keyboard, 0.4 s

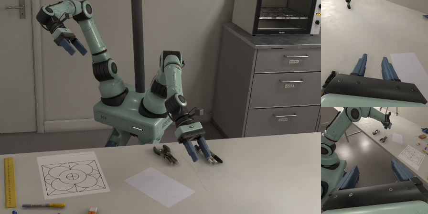R -313 649 2000, 71 55 -44, -35 -28 -90, 94. L 203 847 1502, 44 58 -69, -85 1 -53, 43. Camera 1826, 3 41 91, 100 -7 0

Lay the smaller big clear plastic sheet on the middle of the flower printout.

L> a12 r12 s1 e2 x3
